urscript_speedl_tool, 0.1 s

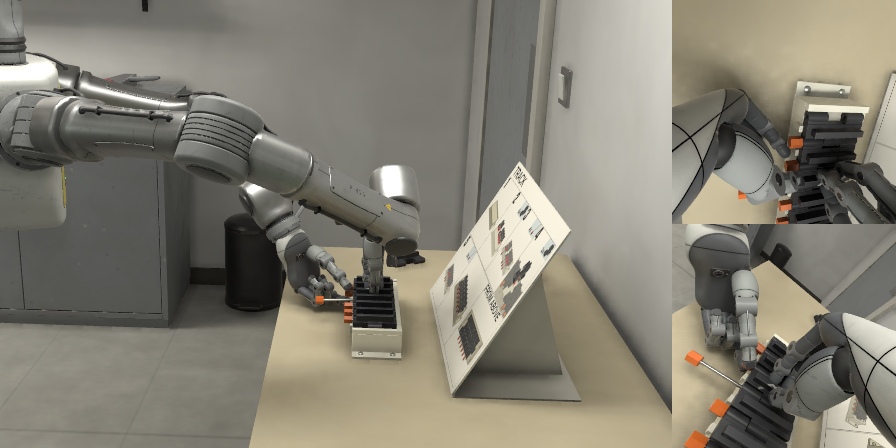R 82 581 1521, 0 100 3, -3 -3 100, 3, tips 17 40 134, 26 59 136, 7 59 135, -11 47 60. L 31 604 1540, 71 27 -65, 4 -94 -34, 9, tips 16 -33 134, 17 -68 135, 7 -47 80, -11 -44 71. Base. Camera 645, 1 30 96, 100 -2 0

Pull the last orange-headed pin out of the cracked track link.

speedl(in_tool([0.000, 0.000, 0.000, 0.00, 0.00, 0.00]), a=5) # right
rq_move(255) # right
set_thumb([0.000, 0.000, 0.000]) # right
set_index([0.000, 0.000, 0.000]) # right
set_middle([0.000, 0.000, 0.000]) # right
set_ring([0.000, 0.000, 0.000]) # right
speedl(in_tool([0.000, 0.000, 0.000, 0.00, 0.00, 0.00]), a=5) # left
rq_move(248) # left
set_thumb([0.000, 0.000, 0.000]) # left
set_index([0.000, 0.000, 0.000]) # left
set_middle([0.000, 0.000, 0.000]) # left
set_ring([0.000, 0.000, 0.000]) # left
set_base([0.000, 0.000, 0.00])
